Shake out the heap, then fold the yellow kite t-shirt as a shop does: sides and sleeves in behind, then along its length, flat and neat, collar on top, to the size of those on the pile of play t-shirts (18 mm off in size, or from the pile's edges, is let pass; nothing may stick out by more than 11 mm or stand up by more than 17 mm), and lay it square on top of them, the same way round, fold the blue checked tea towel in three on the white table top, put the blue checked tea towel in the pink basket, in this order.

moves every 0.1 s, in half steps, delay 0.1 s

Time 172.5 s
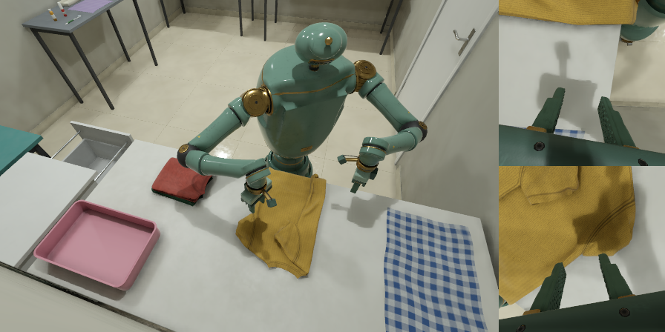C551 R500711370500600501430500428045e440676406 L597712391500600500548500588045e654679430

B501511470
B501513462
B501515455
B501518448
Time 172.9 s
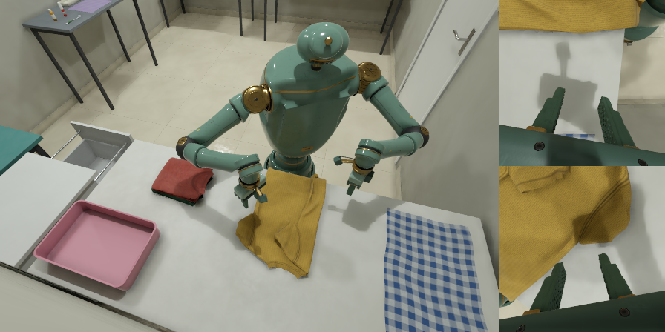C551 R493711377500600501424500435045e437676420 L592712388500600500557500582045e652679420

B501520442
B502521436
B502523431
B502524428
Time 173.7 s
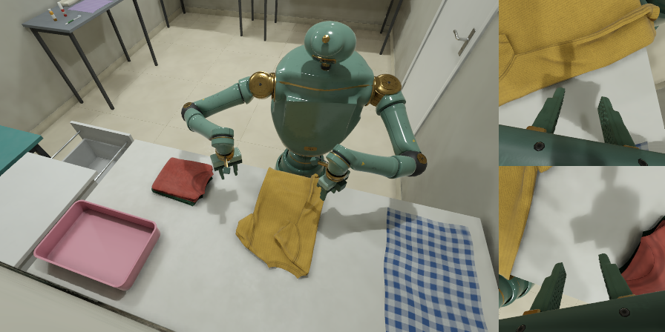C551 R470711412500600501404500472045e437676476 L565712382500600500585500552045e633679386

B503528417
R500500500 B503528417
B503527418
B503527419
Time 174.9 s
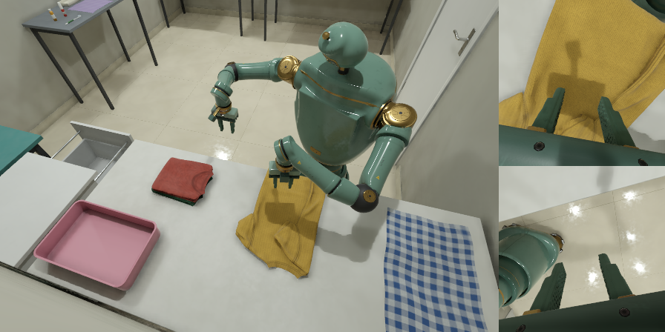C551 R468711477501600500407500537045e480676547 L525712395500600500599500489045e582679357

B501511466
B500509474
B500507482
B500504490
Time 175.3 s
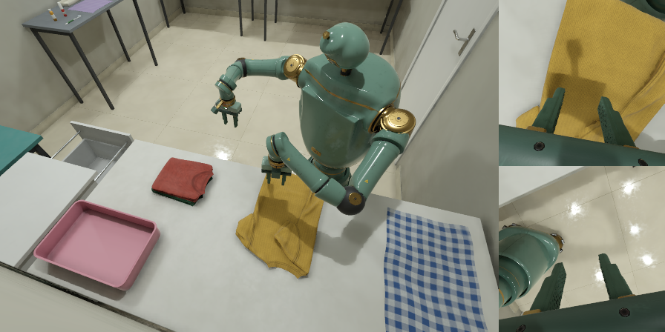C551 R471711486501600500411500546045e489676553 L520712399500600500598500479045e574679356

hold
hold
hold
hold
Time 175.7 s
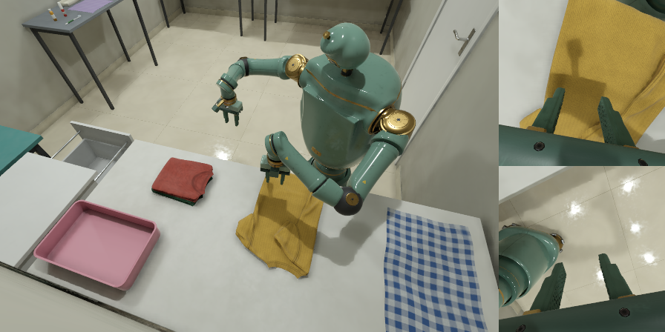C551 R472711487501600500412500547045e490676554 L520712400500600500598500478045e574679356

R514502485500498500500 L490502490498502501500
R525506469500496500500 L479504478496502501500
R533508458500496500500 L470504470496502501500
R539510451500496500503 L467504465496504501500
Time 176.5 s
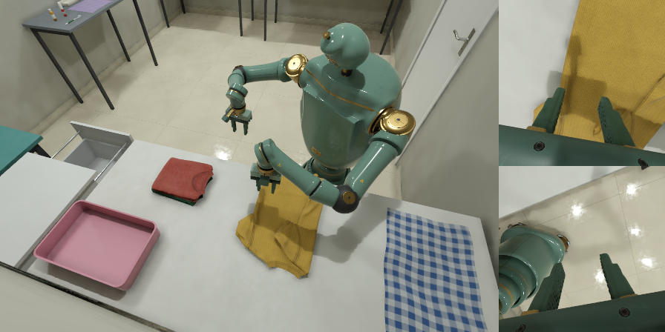C551 R485715470500600500409500542043e483682537 L508715388499600495597500475045e570679358

R553514434499494498500 L454508455
R554514432499494498500 L454508455495502504503
R554514432 L454508455495504504500
R552512436498496501503 L454508455495504504496
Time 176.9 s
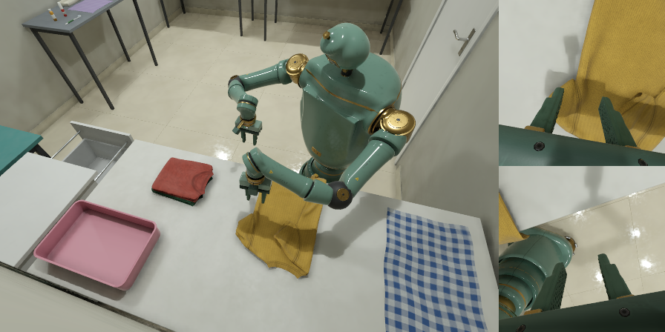C551 R496718455500600501408500538043e480685519 L498717379498600492596500473048e566680364

R551512437498494501500 L455506456494502502500
R549512441499494498494 L457506459492502503500
R544512445499496498500 L460504463494504505500
R542510449497496500500 L464504465494504505500
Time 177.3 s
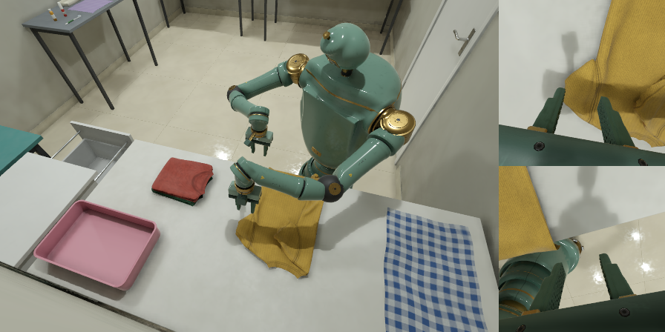C551 R507721442500600501406500535040e480688503 L488718369497599489596499471044e560678370

R535508457498494501500 L469502468
R528506464 L474502475495502504500
R517504480 L484500485
L494498495497502502500
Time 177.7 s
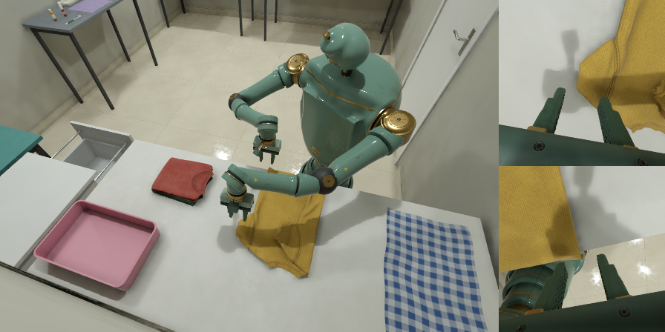C551 R513723433500600501405499532040e482688494 L482720363496599486595500469044e556674374

R503498500499498498500
hold
hold
hold
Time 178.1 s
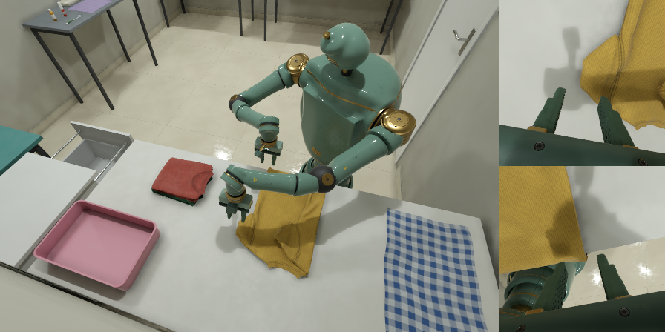C551 R514723433500600500405500531040e483689494 L482719363495599485595500468044e557674374

hold
R501500502 L501498502
R500500503 L500498503
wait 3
R501508502 L501508502
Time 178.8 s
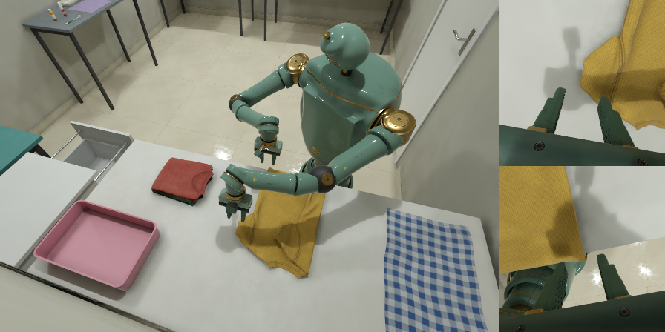C551 R513723433500600500405500531040e483689494 L482719363495599485595500468044e556674374

R500516500498500501503 L501518502
R500522500 L500526503
R500526500500500500496 L500530503500500500503
R499528498 L501534504
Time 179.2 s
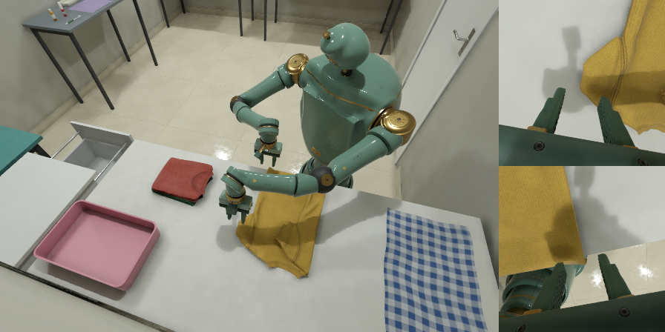C551 R513727433500600500405500531043e484693496 L481724363495599485595500468047e556676375

R499530498 L501534504500500500496
R497532500e520534510 L500534503
R497530500e522534509 L500536503
R500530500 L500534503
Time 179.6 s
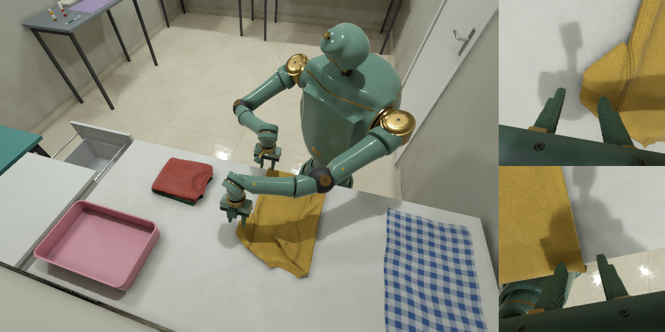C551 R513734433500600500405500531039e488700497 L481732364495599485595500468043e556679377

R498528501498500501503 L500530503
R497522500 L500526503
R499518498500502500496 L501522502500500500503
R500510500 L501512502
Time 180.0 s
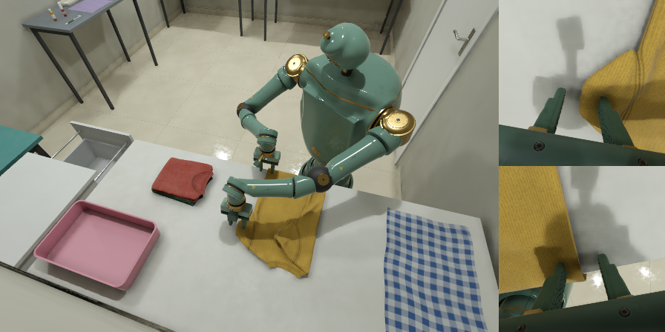C551 R512740433500600500405500531042e491704499 L481738364495599485595500468043e556680379

hold
L500502500498500501496
hold
hold
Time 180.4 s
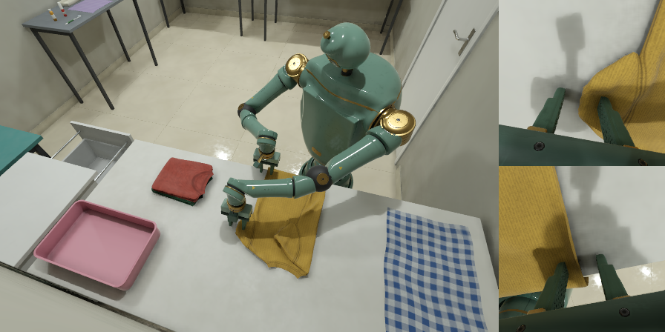C551 R512741433500600500405500532038e492704499 L481739365495599485595500468042e556681379

hold
hold
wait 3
R500502500
R500504500500498500495 L500502500501500502495
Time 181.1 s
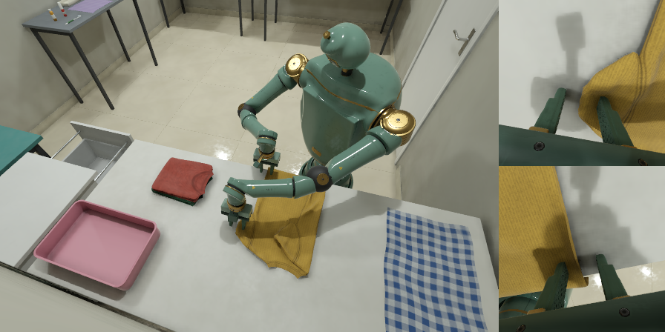C551 R512741433500600500405500532038e492705499 L481739365495599485595500468042e556681379

R503504500 L503502500
R504504499501500502491 L504502499500500500495
R504504499 L506502498
R504504499500500500496 L506502498500500500496
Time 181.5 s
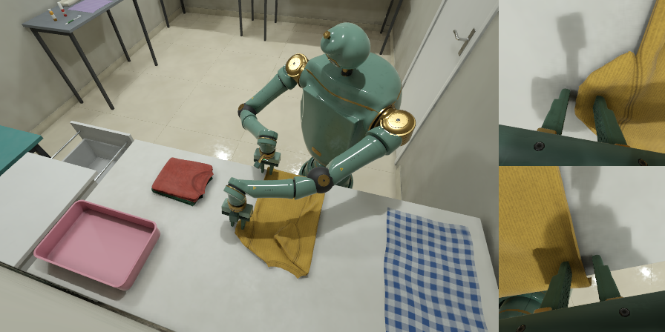C551 R513741432500600500405500531029e492704499 L482739365495599485595500468032e557682378

R507504500500500500500 L506502498
R507504500501500502496 L506502498500498500495
R506504498 L506504498
R506504498500500500496 L506504498502500499495
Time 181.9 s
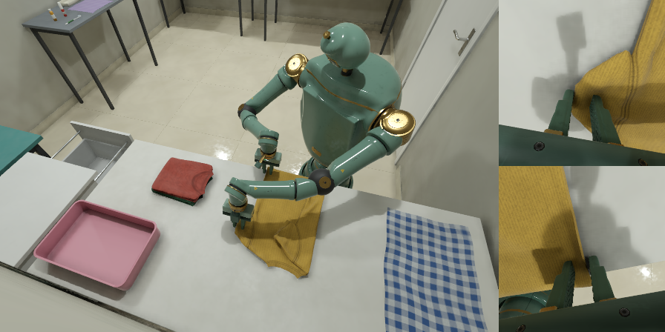C551 R514741432500600500405500531021e492704498 L483739364495599485595500469023e558683377

R507504500 L508502497
R507504500500500500494 L506502498500500500495
R506504498 L506502498
R506504498500500500497 L506502498500500500496
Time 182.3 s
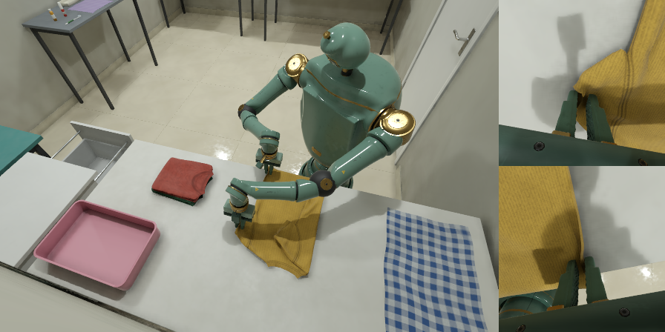C551 R515741432500600500405500531011e492705497 L484739364495599485595500469013e559683375

R507504500 L508504497
R507504500500500500497 L508504497500500500497
L508502497
R504504499502500499504 L505504496500500500504
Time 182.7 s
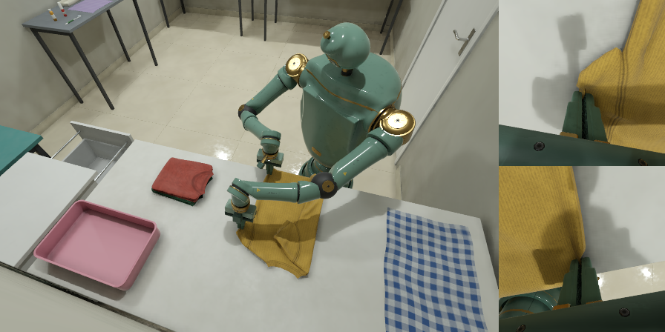C551 R516741431500600499405500531002e492705497 L485739364495599485595500468003e560684374

R504504499 L503504498
hold
R503504500
R503504500500500500495 L503502498500500500495
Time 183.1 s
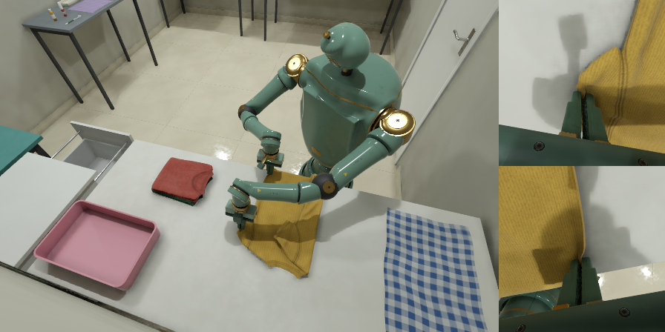C551 R516741431500600500405500531003e492704496 L485739363495599485595500468004e561685374

hold
hold
hold
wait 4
R501498502503500500500 L502494499
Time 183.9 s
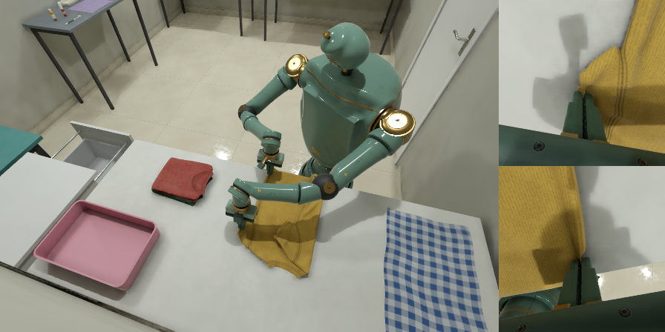C551 R516741431500600500405500531002e492704496 L485739363495599485595500468002e561685373

R503494500 L502484499
R503488500504500499500 L504476499
R503484500 L507472500
R506482501503500498500 L509470498
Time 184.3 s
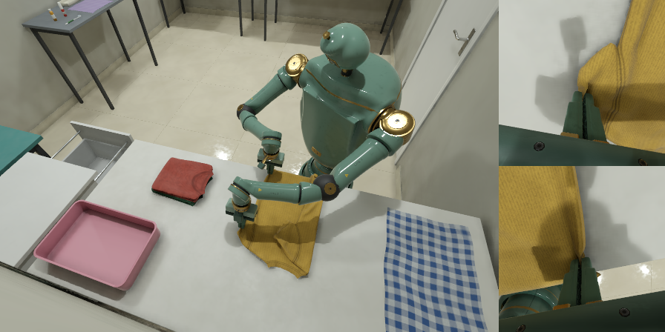C551 R517738431500600502405499531002e490701494 L486734363495599485595500468002e562684372

R507480500506500498500 L510468497
R510480497 L514466495
R512482496506500501500 L518466494501500502500
R515480496507500502500 L522468493505498506500
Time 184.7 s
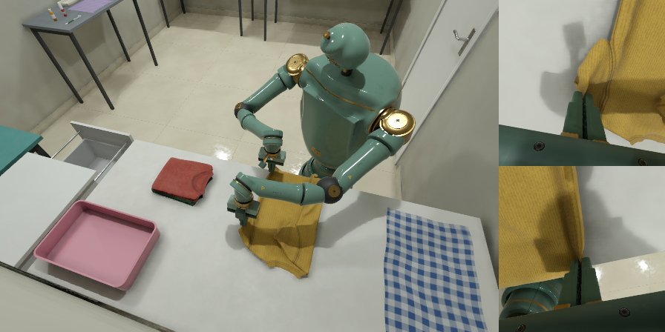C551 R519734430501600506405499531002e488696490 L489727362494599485595501468002e564683368

R516480495509500506500 L525468494506500511500
R519482496510500510500 L530470493505500514500
R519482496511500512500 L534470489505500514500
R524482495511500512500 L540472487505500514500
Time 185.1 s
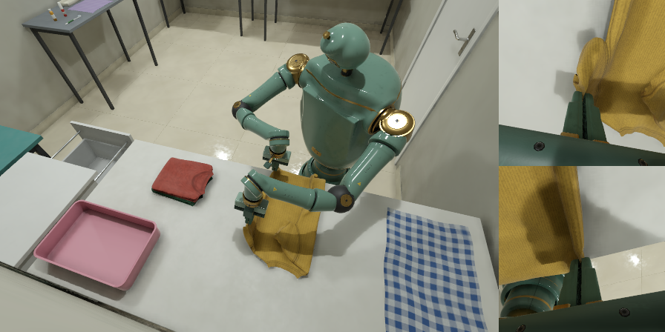C551 R522730429494599513405491531002e486688481 L495720360484598488594512469002e573686359

R525484494510500510500 L542476486506500515500
R528486491508500511500e509454448 L545480487506500515500
R531488492507502512500e514454448 L548484487506500515500
R531492492505502514500 L551486485506500515500
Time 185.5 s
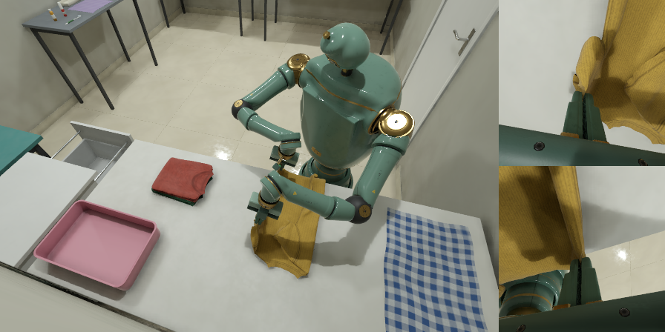C551 R528727427486597519407480531002e488678470 L505716357473596492592524469002e587689351

R531494492505500514500 L551490485506500515500
R531496492505500514500 L551496485506500515500
R531498492505500514500 L551502485508500517500
R530502490504500512500 L548506484508500517500
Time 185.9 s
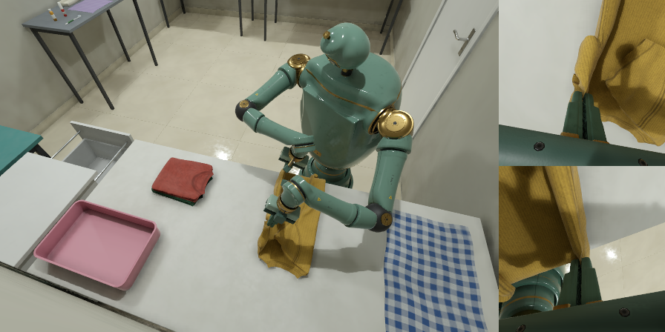C551 R535727425476594523410470530002e494671460 L516715353461592496589536471002e603693346

R530504490504500512500 L546510485506500515500
R530506493504500512500 L545514487506500515500
R525508494505500514500 L542516486505500516500
R522510493504500515500 L539520489505500516500e570524513
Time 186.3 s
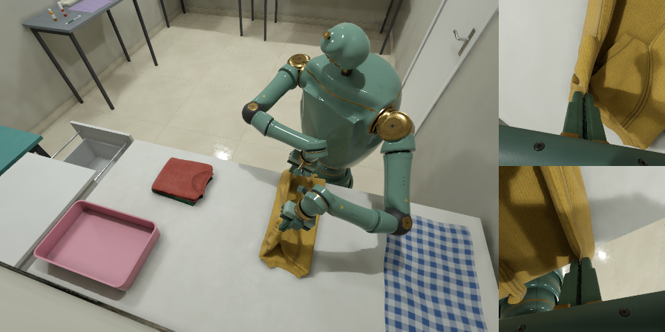C551 R541728423467591526413460529002e502668451 L525718350450587500584548473002e620697346

R521510495502500513500 L534522489505500514500
R519512496503500510500 L530524490504500515500
R516514495503500510500 L525526494504500515500
R515514496503498510500 L522528493505500514500
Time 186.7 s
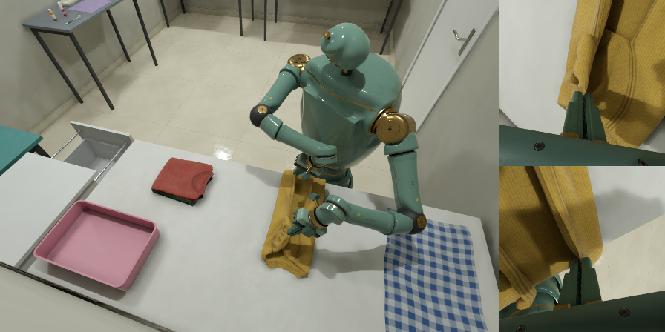C551 R545731422459587528417452528002e510667445 L532723348441581503578557474002e633701350

R512514496503498510500 L518528494505500514500
R508514497503500510500 L515526496504500512500
R506514498503500510500 L512526499504500512500
R506512501503500508500 L507524500503500510500
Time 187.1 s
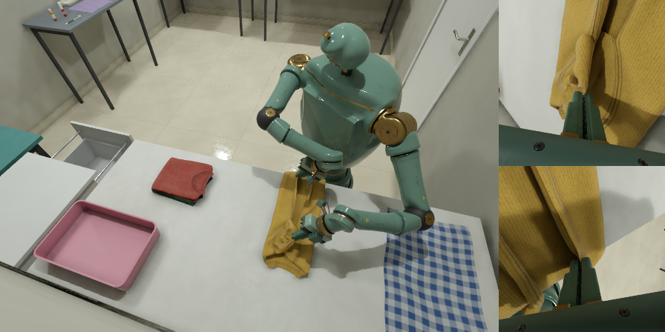C551 R547735421452582530421444526002e516667442 L535730347433574506571566477002e641704354

R504512499503500508500 L504524499503500510500
R503512500503500508500e515520496 L503522500503500510500e512520523
R503510500502500506500e508528501 L501516502502500509500e508518521
Re504518502 L501508502
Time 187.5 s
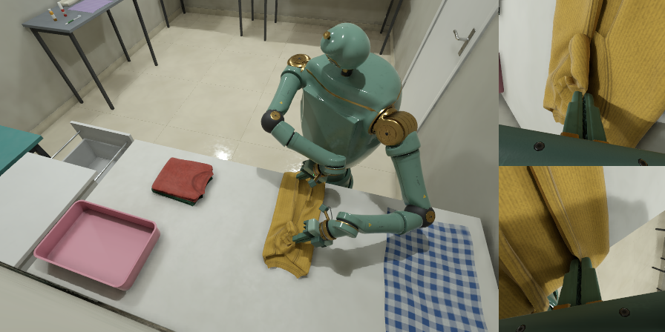C551 R548737421448579532424440525002e519671441 L536734346429570507567571478002e644708359

hold
L500500500
hold
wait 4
R500500500498500497515 L501498502500500500515
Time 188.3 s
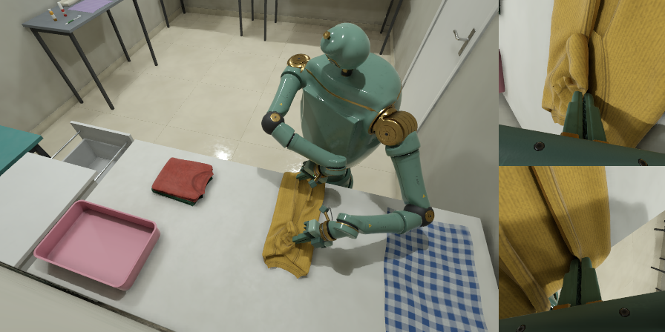C551 R548737421448579532424440525002e519672441 L536734346429570507567571478002e645708359

R502500499495500494516 L501498502500500500518
R504498499495498494500 L503496500
R507500500495498494500 L504496499
R512500499494498489500 L508496497
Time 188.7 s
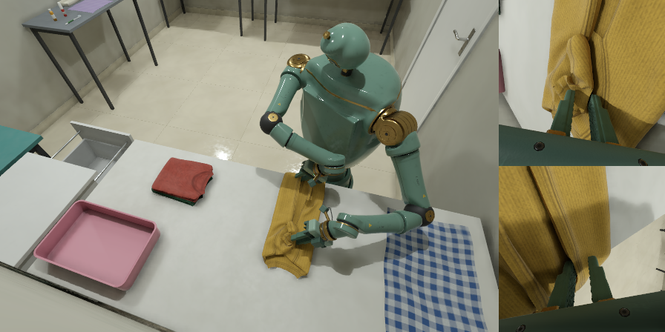C551 R548737420451582529421444526018e517673443 L536734346429570507567571478020e645708359

R515498496494498485500 L510496497
R516498495492500483500 L515494496
R519498496491500484505 L519492496500500500505
R518496494492498486500 L521492495
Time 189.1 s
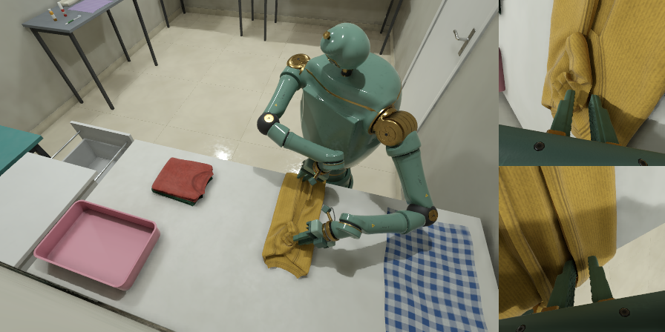C551 R552737419460589524416454528022e514677445 L539733345429570507567571478020e648706358

R514494495492498486500 L521492495
R508492497491502484500 L521490495498500491500
R502490499489506486503 L521490495496502481503
R499488498489508486500 L519488496495502476500
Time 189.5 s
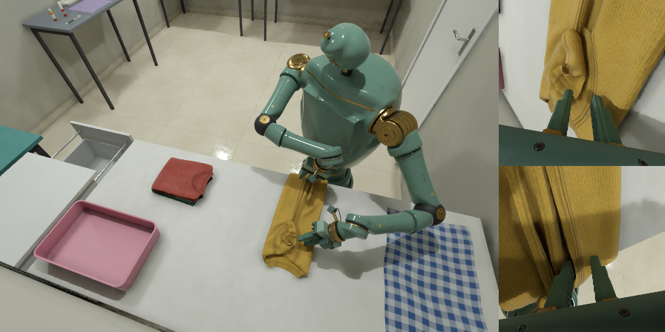C551 R554736418470594518411466531026e510681449 L544731344432573506570567477028e651701355

R496484498489506486504 L519484496498502477503
R492478499490506487500e475514526 L522482496498502477500
R489474498490508487503e475510526 L523478498495502476503
R485472496489508486500 L523474498495502476500
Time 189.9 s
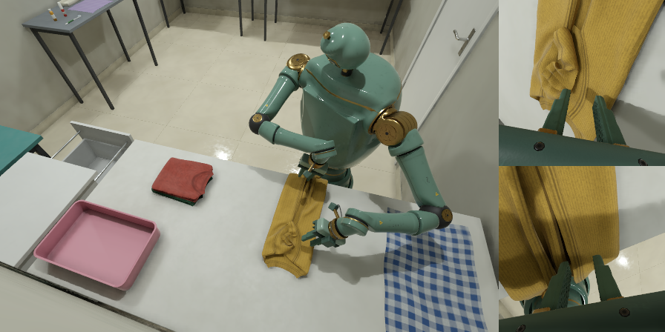C551 R552732418481597512410478538033e504683455 L548728343446584505580554474034e648693349

R480470497491506484503 L520472497495502476503
R479466498492506486500 L520472497495502476500
R476464498490506487504 L522470499496502478503
R472460499490508487500 L522466499496502478500
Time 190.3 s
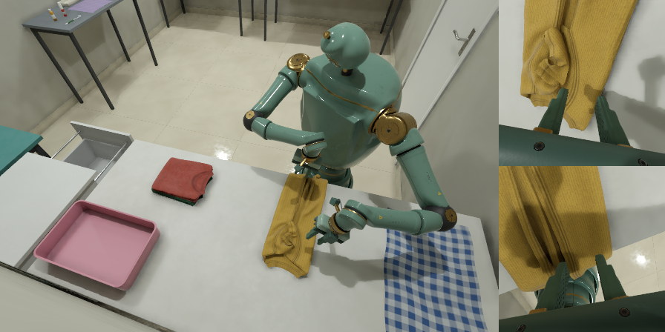C551 R548725417492600505410491544040e498683461 L552722343461592502588538471040e644686344

R470460500490506487500 L520466500496502478500
R480476500494504492500 L512478499496500485500
R493492500 L504492499
hold
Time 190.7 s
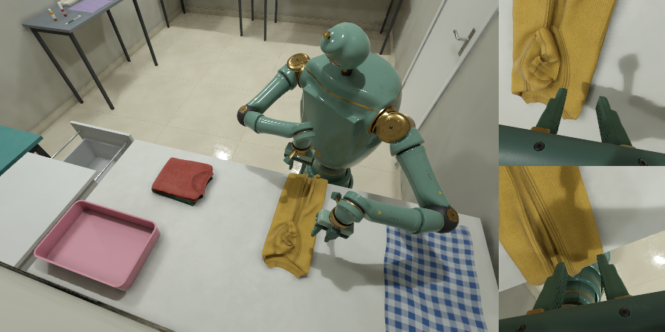C551 R543718417500600500412500547040e493682466 L556717342473596499592526470040e641682341

hold
L468502511499500488500
L435502520493500478500
L419502522490500473500
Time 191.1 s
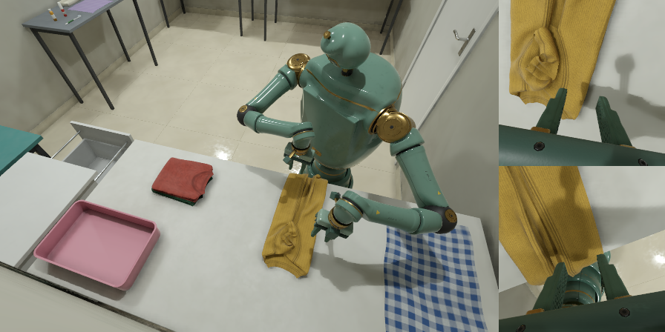C551 R543718417500600500412500548040e493682465 L552717344478598499593521470040e629684340

L427504522490500473500
L435504520490500473500
L441506518491500474500
L448508516491500474500
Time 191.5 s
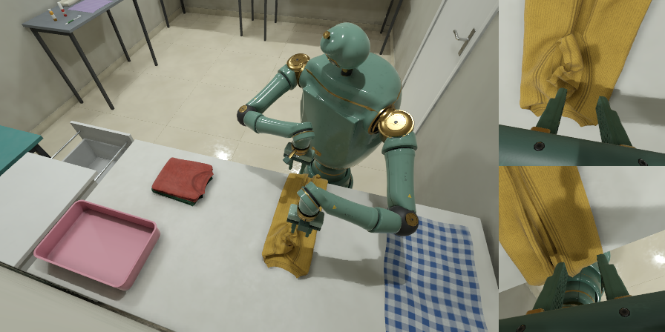C551 R543718417500600500412500547040e493682465 L536718348499600492595498469040e603681341

L456510515491500474500
L466508511491502474500
L474510509491502474500e429464522
L484510505491500474500e441460521
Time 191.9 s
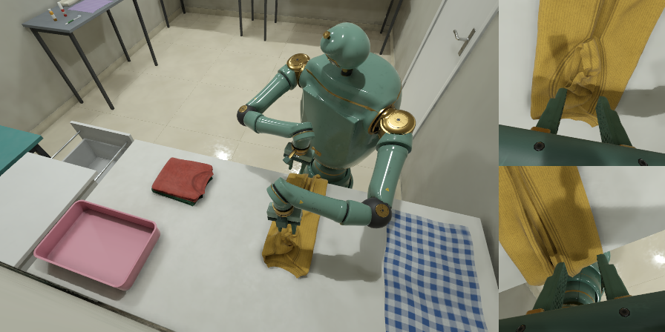C551 R543718417500600500412500547040e493682465 L527721351519597485592477469040e586674346

L491512502491500477500e451466521
L498518501495500486500e472482513
L501526502e491500504
L503534500
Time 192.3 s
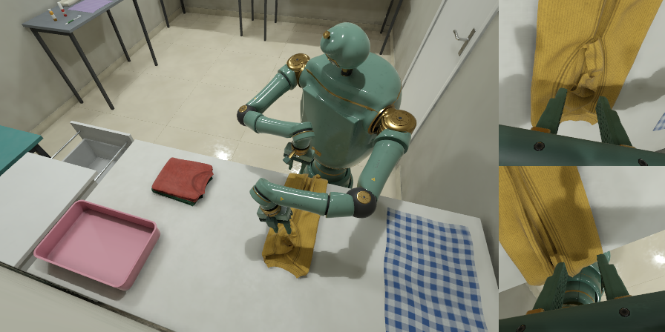C551 R543718417500600500412500547040e493682465 L525725351533592481588462471040e579670349

L501538502498500501500
L501534502
L501524502500500500503
L508514497
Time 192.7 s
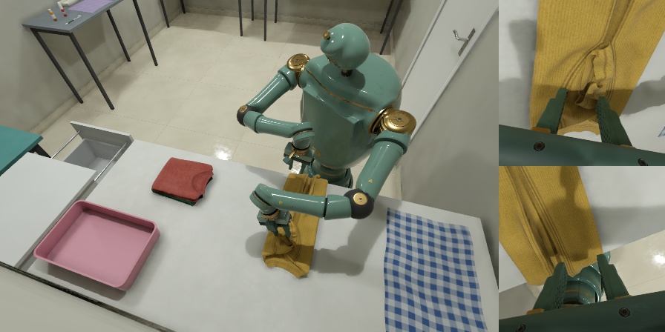C551 R543718417500600500412500547040e493682465 L525732351533592480588462471040e579675350

L514506495500500500496
L516500495
L516498495
L510498497
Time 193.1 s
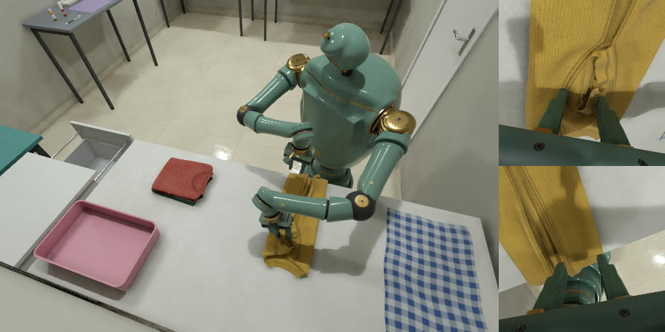C551 R543718417500600500412500547040e493682465 L528734350533592480588462471037e582675348

L504500499
hold
L501500502500500500490
L501498502
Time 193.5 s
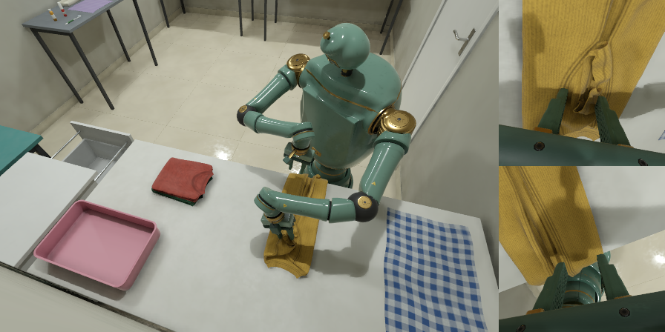C551 R543718417500600500412500548040e493682465 L529734350533592480588462471036e582675348

hold
hold
L501500502500500500490
hold
